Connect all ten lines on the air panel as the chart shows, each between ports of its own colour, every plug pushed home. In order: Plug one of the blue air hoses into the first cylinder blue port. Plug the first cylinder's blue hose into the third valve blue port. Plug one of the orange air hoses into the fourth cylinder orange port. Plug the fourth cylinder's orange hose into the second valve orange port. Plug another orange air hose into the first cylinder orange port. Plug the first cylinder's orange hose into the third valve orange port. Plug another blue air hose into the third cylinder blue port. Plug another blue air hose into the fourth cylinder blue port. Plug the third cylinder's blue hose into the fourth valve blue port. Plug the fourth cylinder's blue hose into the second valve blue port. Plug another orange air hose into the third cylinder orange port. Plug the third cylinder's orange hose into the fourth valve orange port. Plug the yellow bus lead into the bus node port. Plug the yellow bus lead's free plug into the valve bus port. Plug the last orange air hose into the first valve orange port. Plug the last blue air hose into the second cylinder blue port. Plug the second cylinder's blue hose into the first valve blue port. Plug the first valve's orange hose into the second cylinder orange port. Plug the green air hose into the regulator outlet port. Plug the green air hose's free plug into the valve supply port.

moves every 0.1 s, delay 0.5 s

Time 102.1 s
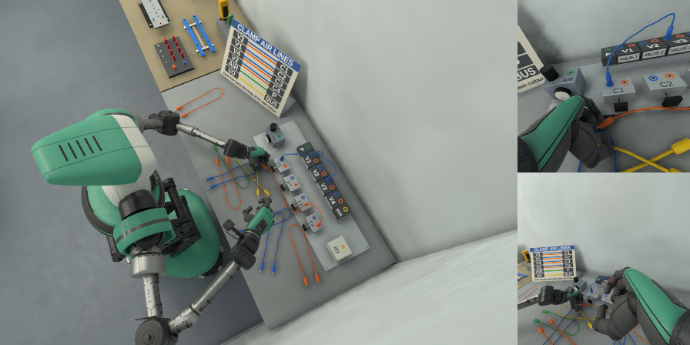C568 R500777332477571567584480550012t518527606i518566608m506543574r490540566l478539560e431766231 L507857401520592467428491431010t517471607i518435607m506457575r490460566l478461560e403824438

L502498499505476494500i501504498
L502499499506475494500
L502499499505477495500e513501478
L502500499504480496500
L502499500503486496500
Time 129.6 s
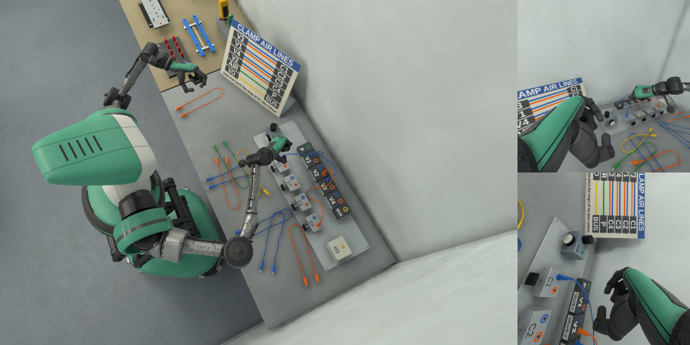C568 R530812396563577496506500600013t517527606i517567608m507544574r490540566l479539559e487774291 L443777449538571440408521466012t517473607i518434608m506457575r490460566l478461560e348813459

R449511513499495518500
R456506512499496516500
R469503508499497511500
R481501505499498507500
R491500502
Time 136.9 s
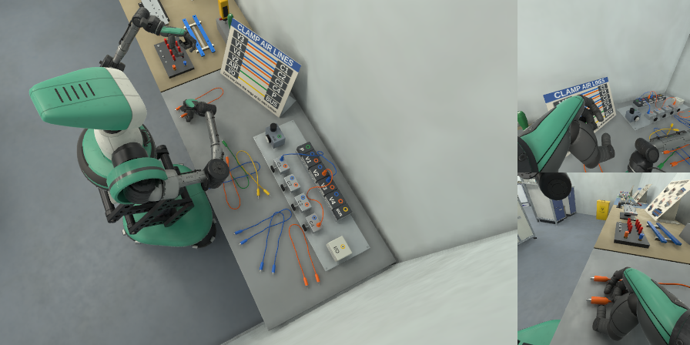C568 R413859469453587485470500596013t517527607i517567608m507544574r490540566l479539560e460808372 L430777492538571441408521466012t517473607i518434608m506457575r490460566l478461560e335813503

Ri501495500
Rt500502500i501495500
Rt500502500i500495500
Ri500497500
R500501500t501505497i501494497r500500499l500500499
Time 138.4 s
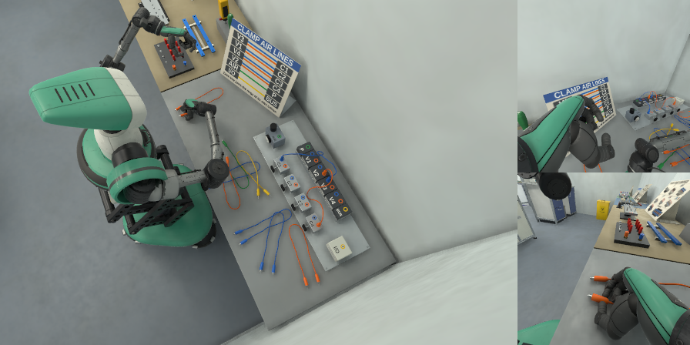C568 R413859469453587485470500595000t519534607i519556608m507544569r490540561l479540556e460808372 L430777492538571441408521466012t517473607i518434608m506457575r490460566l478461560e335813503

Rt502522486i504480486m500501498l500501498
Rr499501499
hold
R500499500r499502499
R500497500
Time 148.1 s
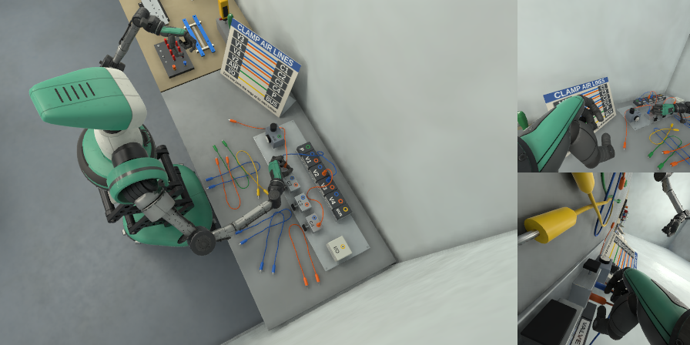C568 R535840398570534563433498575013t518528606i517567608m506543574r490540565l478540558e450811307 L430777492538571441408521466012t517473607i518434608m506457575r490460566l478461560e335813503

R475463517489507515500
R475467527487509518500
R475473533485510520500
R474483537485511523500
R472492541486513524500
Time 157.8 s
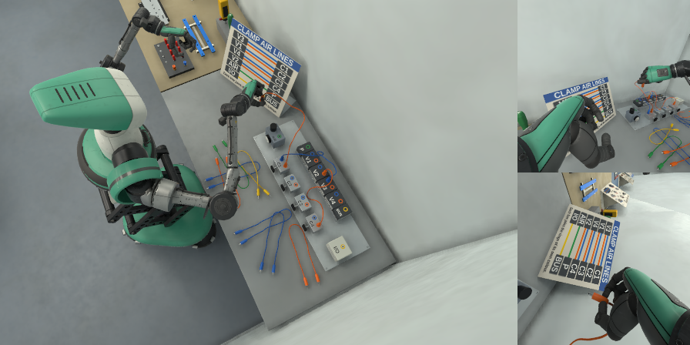C568 R511778441579557522475499597001t518535606i519556608m506545562r490543555l478542550e473778330 L430777492538571441408521466012t517473607i518434608m506457575r490460566l478461560e335813503

hold
hold
hold
hold
hold
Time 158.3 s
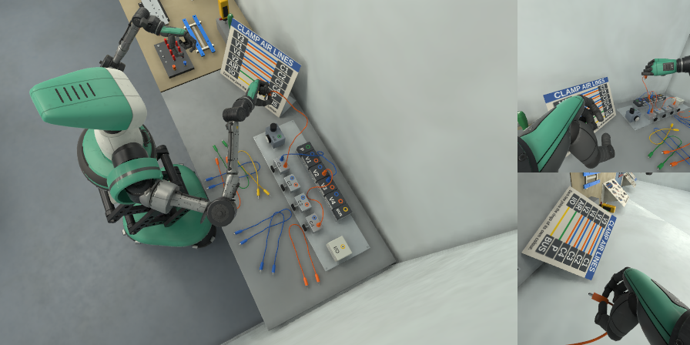C568 R516769438587542526472500596001t518535606i519556608m506545563r490543555l478542551e472777326 L430777492538571441408521466012t517473607i518434608m506457575r490460566l478461560e335813503

hold
R502505499501499500500
R505511498501498500500
R511521495500497500500
R516530492500495499500
R522540489500493499500
R526547487501492499500
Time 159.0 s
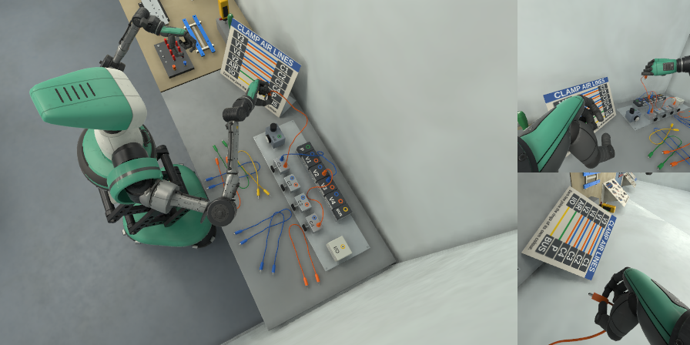C568 R516769438587542526471500596001t518535606i519556608m506545563r490543555l478542551e472777326 L430777492538571441408521466012t517473607i518434608m506457575r490460566l478461560e335813503

R527550487501491500500
R526550487500491500500e494508490
R524542489501493499500e496507495
R520534491501494499500
R513525494500496499500
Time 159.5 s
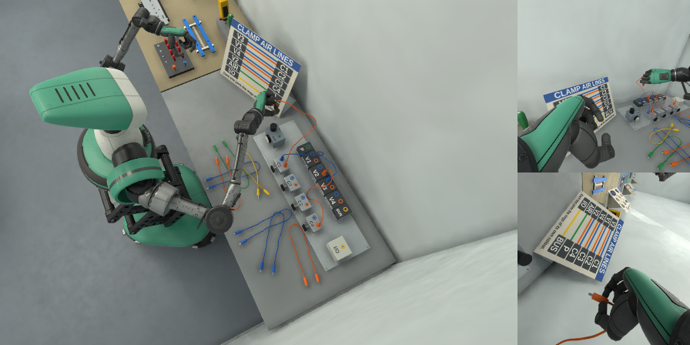C568 R524784434585541533463500593001t518535606i519556608m506545563r490543555l478542551e470782320 L430777492538571441408521466012t517473607i518434608m506457575r490460566l478461560e335813503

R507515496500497499500
R503506499
hold
R500499500
hold
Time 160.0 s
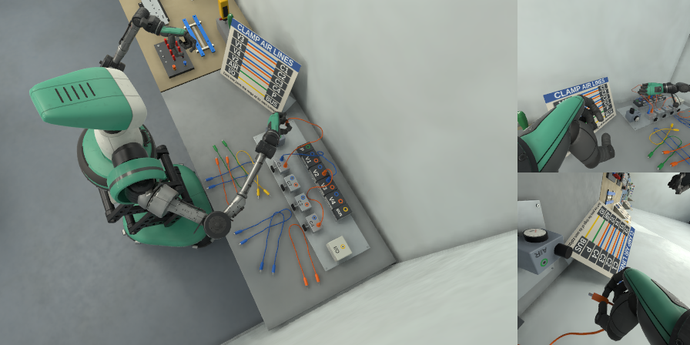C568 R536806429580540545452499588001t518535606i519556608m506545563r490543555l478542551e467788316 L430777492538571441408521466012t517473607i518434608m506457575r490460566l478461560e335813503

hold
B501494500
B502483500
B504470500
B505459500
B507450500
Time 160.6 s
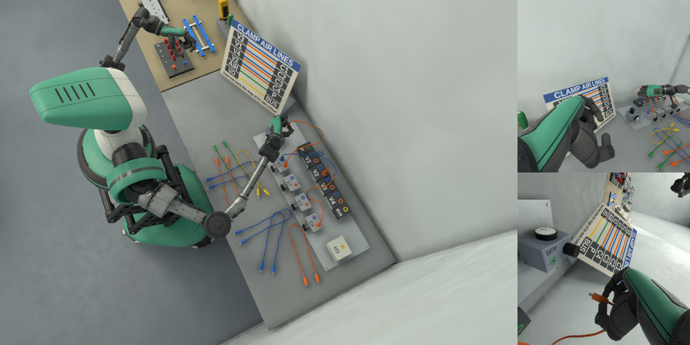C568 R537809428580540546450500587001t518535606i519556608m506545563r490543555l478542551e467790317 L430777492538571441408521466012t517473607i518434608m506457575r490460566l478461560e335813503

B507443501
B508438501
B508435501
B509435500
B508438500
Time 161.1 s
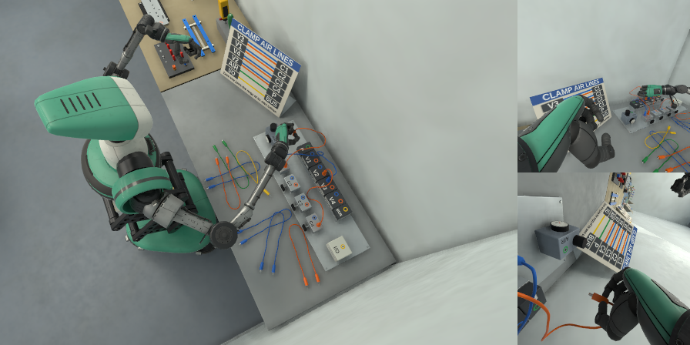C568 R545809417580540546450500587001t518535606i519556608m506545563r490543555l478542551e473790307 L437777481538571440408521466012t517473607i518434608m506457575r490460566l478461560e341813493

B507443500
B506451500
B505461500
B504472500
B502484500
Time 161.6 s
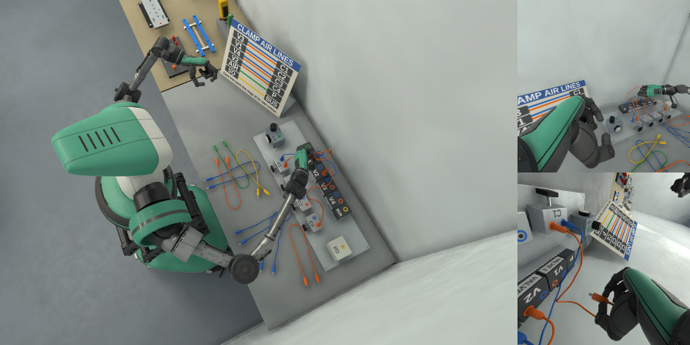C568 R563809389579539546450500587001t518535606i519556608m506545563r490543555l478542551e490790280 L455777453538571441408521466012t517473607i518434608m506457575r490460566l478461560e358813466

hold
hold
hold
hold
hold
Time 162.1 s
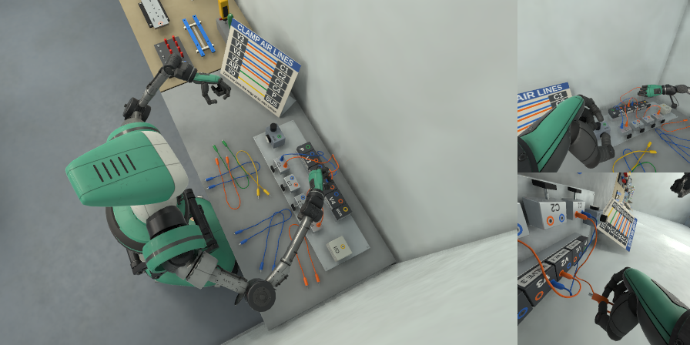C568 R575809371579540546450499587001t518535606i519556608m506545563r490543555l478542551e503790261 L467777435538571441408521466012t517473607i518434608m506457575r490460566l478461560e371813447

hold
hold
hold
R502504498500499500500
R507509496500498500500
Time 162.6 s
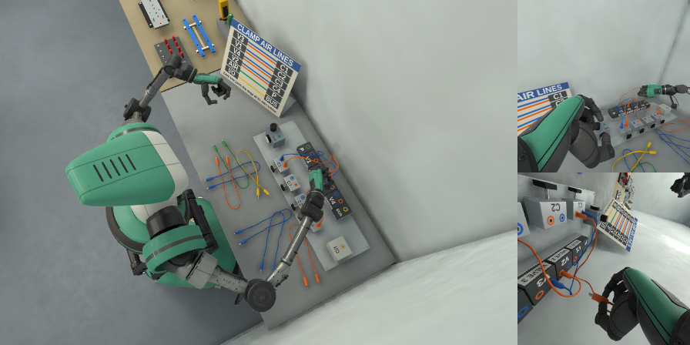C568 R575809371579540546450500587001t518535606i519556608m506545563r490543555l478542551e504790259 L467777435538571441408521466012t517473607i518434608m506457575r490460566l478461560e372813445

R512517495500497500500
R515522495500496499500
R516527497500496499500
R517527500500497500500
R514524502
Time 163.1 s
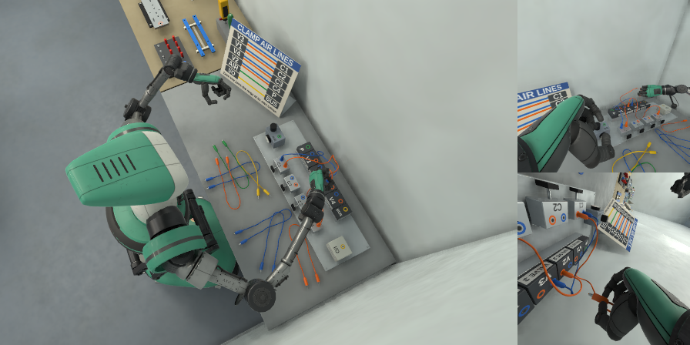C568 R575810371579539547449500586001t518535606i519556608m506545563r490543555l478542551e504791259 L467777435538571441408521466012t517473607i518434608m506457575r490460566l478461560e372813445

R510518504
R505512503
R503507502t501510495i502490494
hold
hold
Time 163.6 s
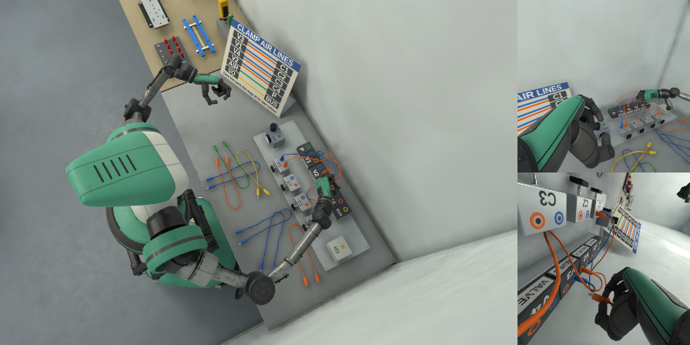C568 R583823370576539551444500583001t518535606i519556608m506545563r490543555l478542551e503799266 L467777435538571441408521466012t517473607i518434608m506457575r490460566l478461560e372813445

hold
hold
hold
R501499500
hold
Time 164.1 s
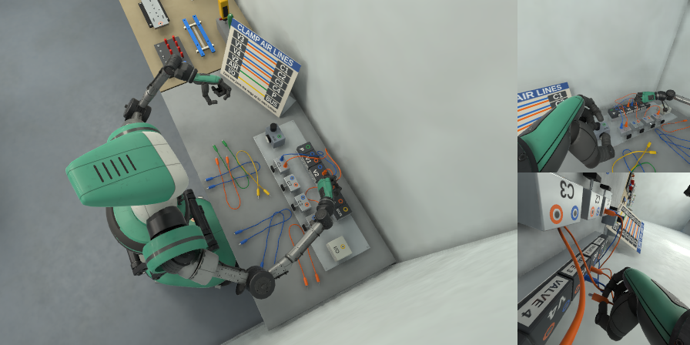C568 R586827371576539551444500583001t518535606i519556608m506545563r490543555l478542551e503803270 L467777435538571441408521466012t517473607i518434608m506457575r490460566l478461560e372813445

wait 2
R500500499
R500502500
R500504500
R499505500500499501500
R499505500
R500505500
R500505501
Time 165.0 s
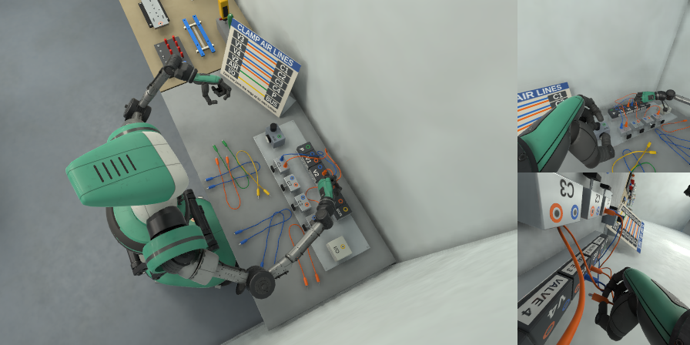C568 R586827371576539551444500583001t518535606i519556608m506545563r490543555l478542551e503803270 L467777435538571441408521466012t517473607i518434608m506457575r490460566l478461560e372813445

R500504500499500501500
R500504500
R500504499
R500505500e500500500
R500505500e500499500
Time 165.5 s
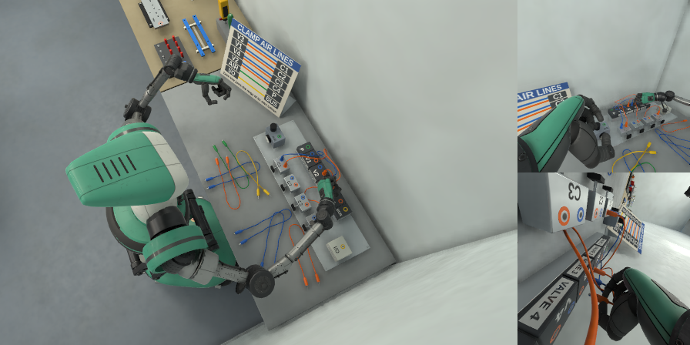C568 R586830371575540552443500582001t518535606i519556608m506545563r490543555l478542551e503804271 L467777435538571441408521466012t517473607i518434608m506457575r490460566l478461560e372813445

R500504500
R499505500
R500505500
R500506500
R500507500t501512494i502488493
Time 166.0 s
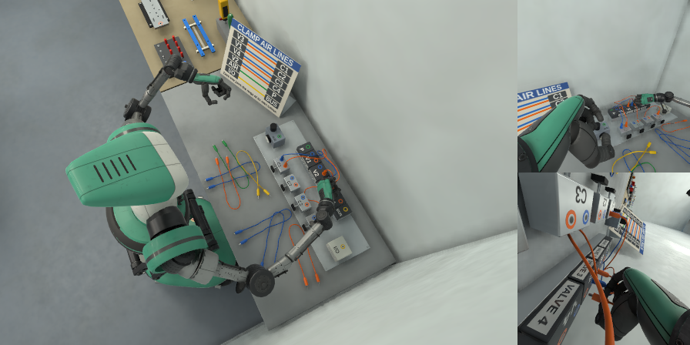C568 R586832371575541552443500582001t518535606i519556608m506545563r490543555l478542551e503804272 L467777435538571441408521466012t517473607i518434608m506457575r490460566l478461560e372813445

R501508501t502515493i503486492
R501510501t502517491i502484490
R502510500t503519489i502482487
R502510500t504520488i504480486
R502511500t505521487i505479485
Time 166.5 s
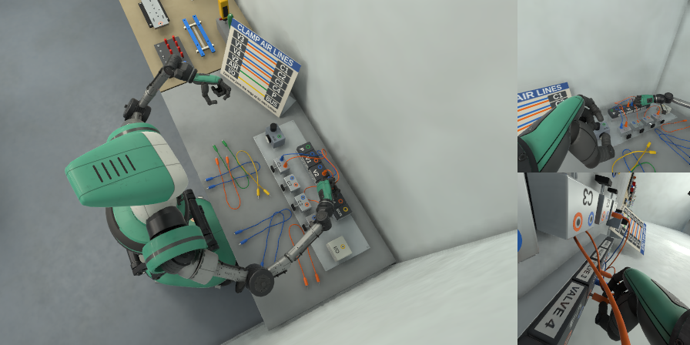C568 R586834371575541552443500582001t517535606i519556608m506545563r490543555l478542551e503805272 L467777435538571441408521466012t517473607i518434608m506457575r490460566l478461560e372813445

R502513500
R502514500
R502513500
R502501500
hold
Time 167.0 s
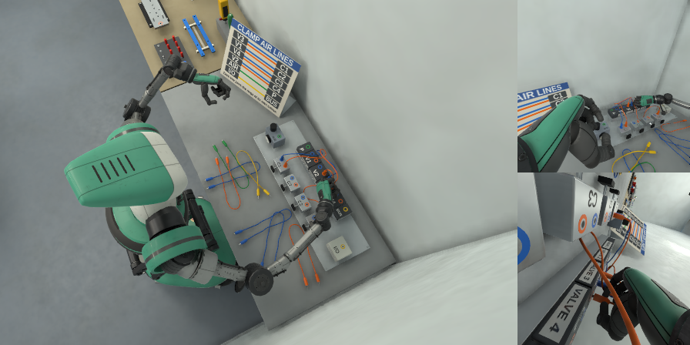C568 R585836371575541552443499582000t515535605i519556608m506545563r490543555l478542551e502806273 L466777435538571441408521466012t517473607i518434608m506457575r490460566l478461560e372813445

R502502501500500500500
R501502500
hold
hold
R501500500
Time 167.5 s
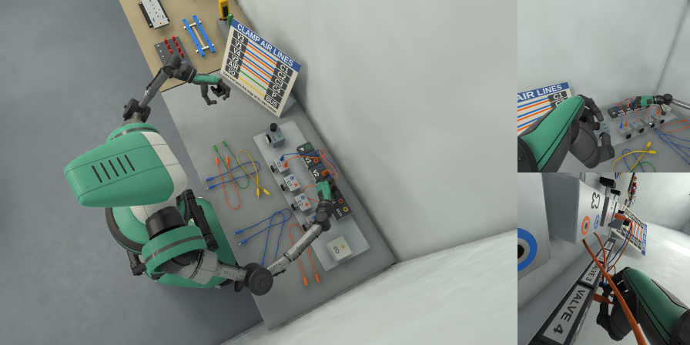C568 R585836371575541552443500582000t516535606i519556608m506545563r490543555l478542551e502806273 L467777435538571441408521466012t517473607i518434608m506457575r490460566l478461560e372813445

hold
hold
hold
R500500500
hold
hold
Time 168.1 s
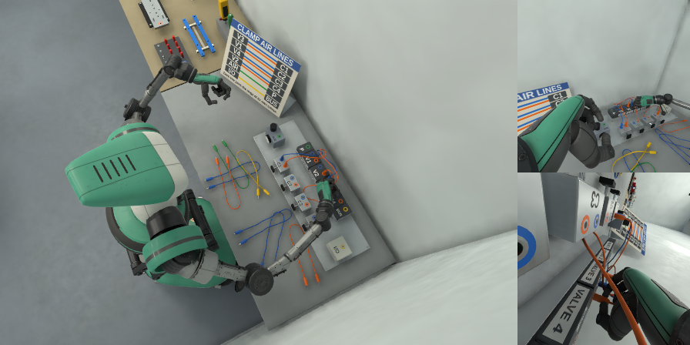C568 R586836371575541552443499582000t516535606i519556608m506545563r490543555l478542551e502806273 L467777435538571441408521466012t517473607i518434608m506457575r490460566l478461560e372813445

hold
Ri505479485
Rt503516491i503485489m500499502r500499502l501499501
Rt502504497i501498496m500499506r500498506l501499503
Rt501494501i499509499m500497508r500498509l501497506
Rt500492501i498510500m500499509r500499505l501498507
Rt500491501i498510501
Rt500496500i498509501m500500502r500500502l500500502
Rm500501501l500500501
Rt500501500i499504501r500500502
R501498501
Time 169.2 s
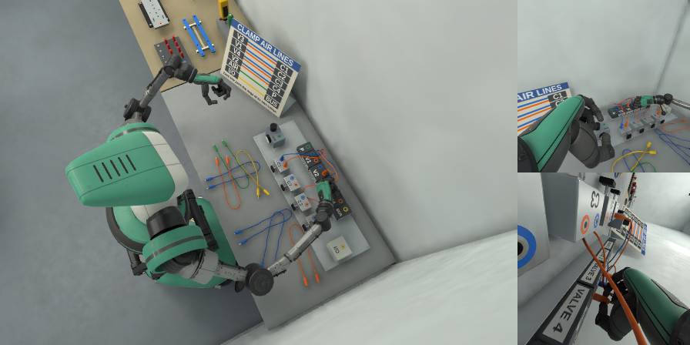C568 R586836371575541552443499582004t517533606i519560606m507543570r490541563l479539556e502806273 L467777435538571441408521466012t517473607i518434608m506457575r490460566l478461560e372813445

R500496500i499502502r500500501
R497490498i499501502
R493483496
R487477490i500499500
R480473485499500501500i500497499
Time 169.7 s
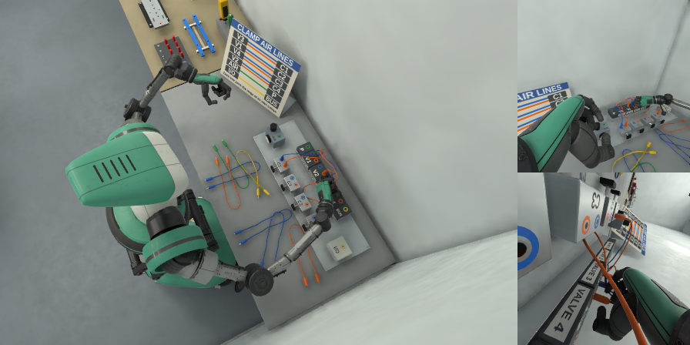C568 R585836371575541552443500582014t517527606i517569607m507544574r490541565l479539559e502806273 L467777435538571441408521466012t517473607i518434608m506457575r490460566l478461560e372813445

R475468479496498505500
R471465474493495509500i500498499e498469468
R469466468489492514500e498466472
R467470463485489518500
R465479459481488521500
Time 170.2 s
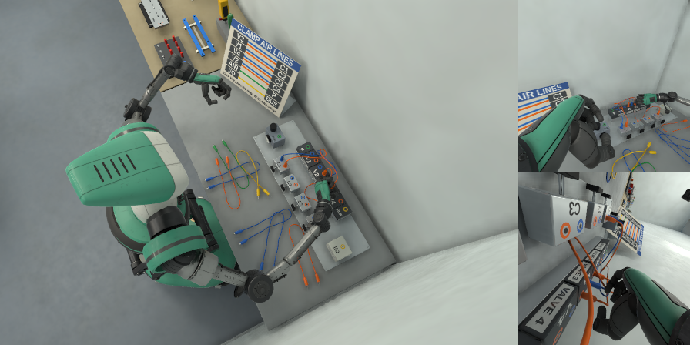C568 R582829368575541552443500582014t517527606i517569609m507544574r490541566l479539559e502804267 L467777435538571441408521466012t517473607i518434608m506457575r490460566l478461560e372813445

R463489456480487521500
R463502456479487521500 L500500500
R464513458478487520500
R466524462476487519500
R468532464475487518500e504499506
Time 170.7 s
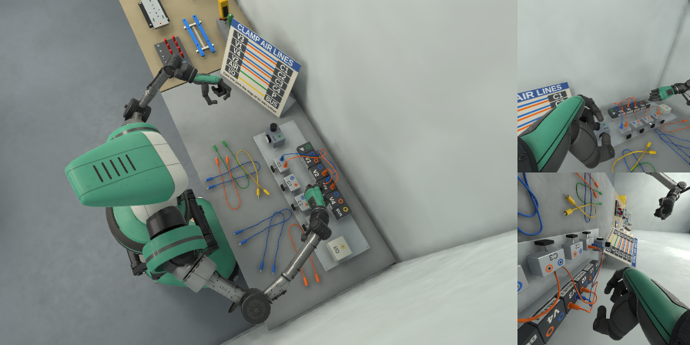C568 R565813352557565550434501575013t517527606i517567608m507544574r490541566l479539559e500789251 L467777435538571441408521466012t517473607i518434608m506457575r490460566l478461560e372813445

R468533464475487517500e504500506
R466528463475487516500e503501504
R463521461474487514500
R461515460473487513500
R462516461473487511500
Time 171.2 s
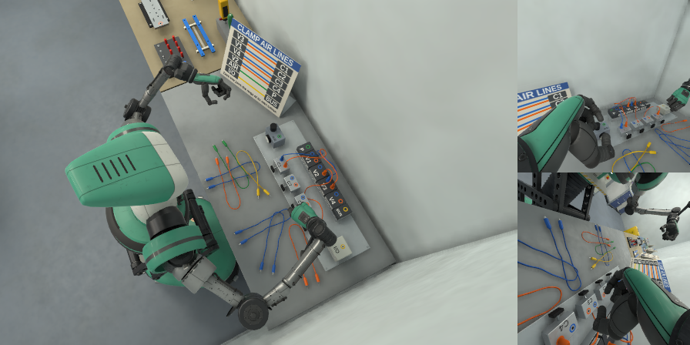C568 R545820330521594527418501558013t517527606i517567608m507544574r490541566l479539559e499784248 L467777435538571441408521466012t517473607i518434608m506457575r490460566l478461560e372813445

R465523464473488510500
R472532471477489509500
R479538479481491507500
R487537487488494504500
R493531494494497502500e502508507
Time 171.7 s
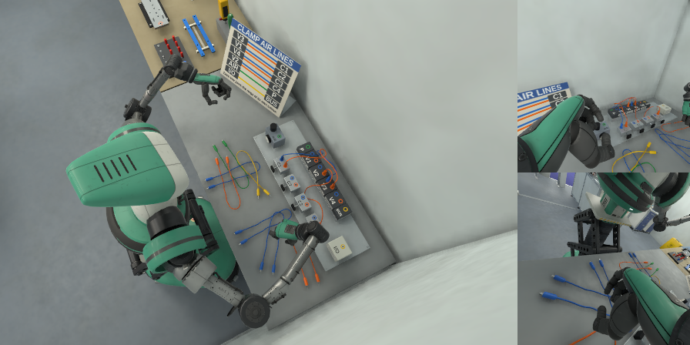C568 R525833309495599484407501538013t517527606i517567608m507544574r490541566l479539559e499784248 L467777435538571441408521466012t517473607i518434608m506457575r490460566l478461560e372813445

R497521498
R499512499499500500500
R499506500
hold
R500500500
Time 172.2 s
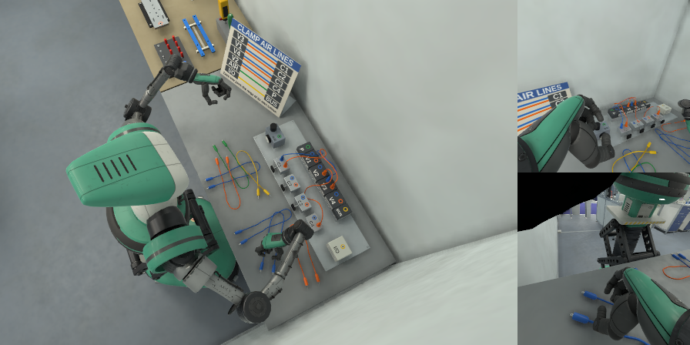C568 R513850296489587452403500523013t517527606i517567608m507544574r490541566l479539559e499790250 L467777435538571441408521466012t517473607i518434608m506457575r490460566l478461560e372813445

hold
R500499500500499500500
R498499499500497500500
R497500498500495500500
R496500496500494500500
R496500496500493500500
R495500497500493500500
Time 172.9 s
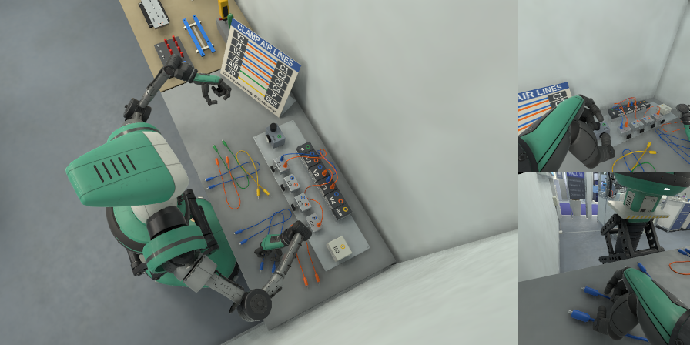C568 R513854295489586451403500523013t517527606i517567608m507544574r490541566l479539559e500791252 L467777435538571441408521466012t517473607i518434608m506457575r490460566l478461560e372813445

R495500497500493500500e500496499
R496500496500493500500e501494499
R496500496501493500500e501494499
R495500497501493500500
R496500497500493500500
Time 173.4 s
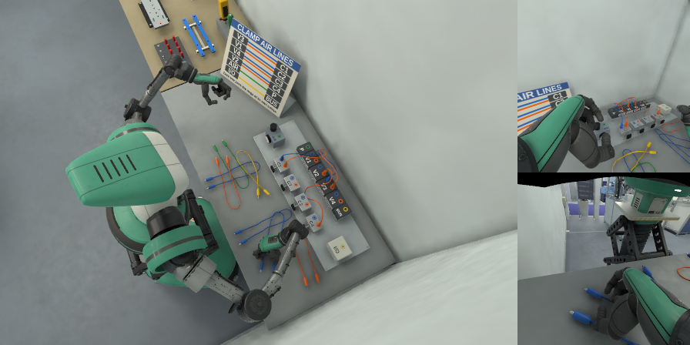C568 R511854294493586450401500514013t517527606i517567608m507544574r490541566l479539559e499791251 L467777435538571441408521466012t517473607i518434608m506457575r490460566l478461560e372813445

R496500497500493500500
R496500497500493500500
R495500496500493500500
R495500496500493500500e501496499
R495500496500493500500e501494499
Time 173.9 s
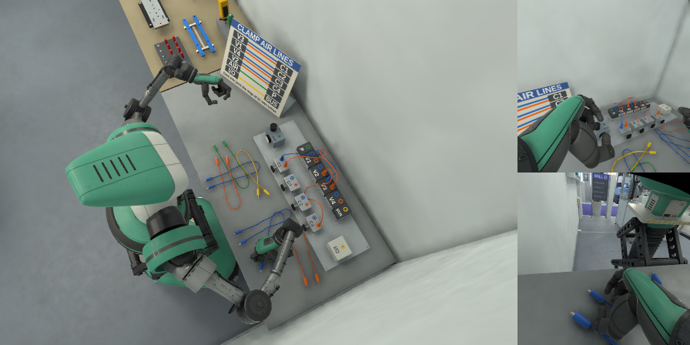C568 R509855292500587450400501501013t517527606i517567608m507544574r490541566l479539559e499789250 L467777435538571441408521466012t517473607i518434608m506457575r490460566l478461560e372813445

R497500497500494500500e501495500
R498502498500496500500
R498505499
R499506500
R500505500
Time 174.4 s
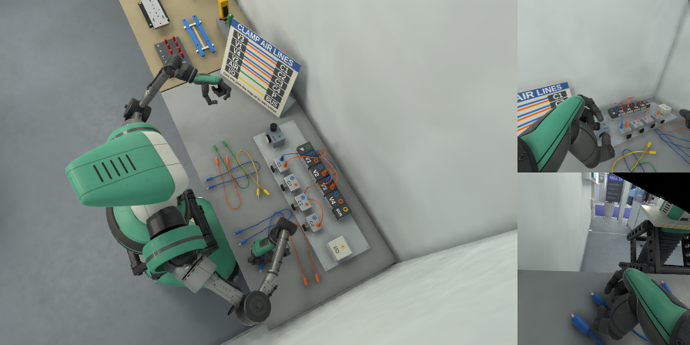C568 R507855290506587451401501488013t517527606i517567608m507544574r490541566l479539559e499788249 L467777435538571441408521466012t517473607i518434608m506457575r490460566l478461560e372813445

R500505500
R500505500
R500506500
R500506500
R500506500
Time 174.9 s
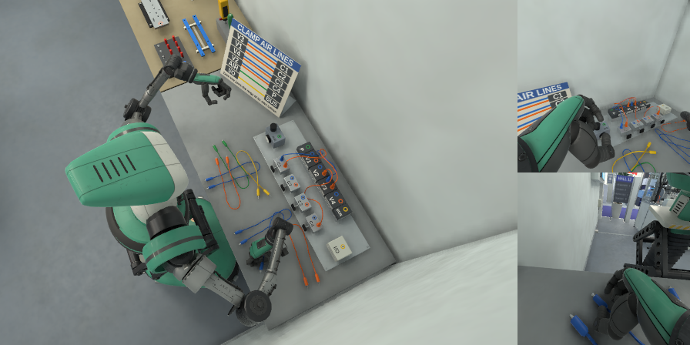C568 R506857290510587451402501482013t517527606i517567608m507544574r490541566l479539559e499788249 L467777435538571441408521466012t517473607i518434608m506457575r490460566l478461560e372813445

R500499500
R500499499i500500501
Ri500500501
hold
hold
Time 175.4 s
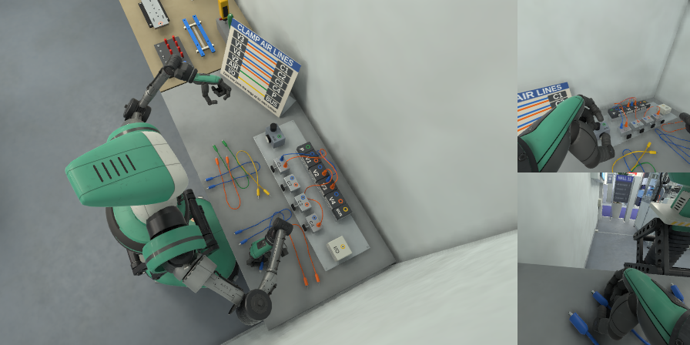C568 R506859290510587451402501482013t518527606i517567607m507544574r490541566l479539559e499789250 L467777435538571441408521466012t517473607i518434608m506457575r490460566l478461560e372813445

hold
R500500500
Rt500505500i500495500
hold
R500501500i500495500
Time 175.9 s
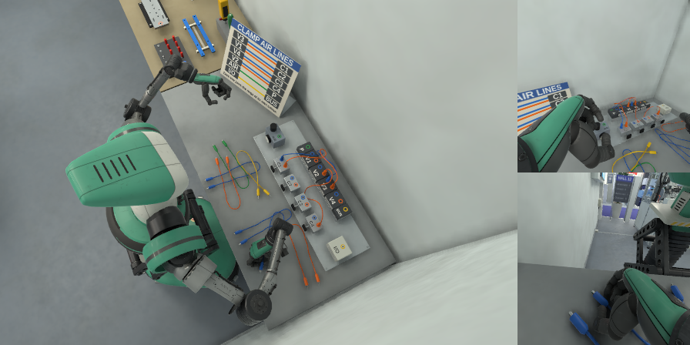C568 R506859290509587451402501482013t517528606i517566608m507544574r490541566l479539559e499789250 L467777435538571441408521466012t517473607i518434608m506457575r490460566l478461560e372813445

Ri500495500
Rt500501500i501495500
Rt500498500i500499500
Rt501506497i502494496m500500498r500500499l500500499
Rt502514492i503487491m500500497r500500497l501500497
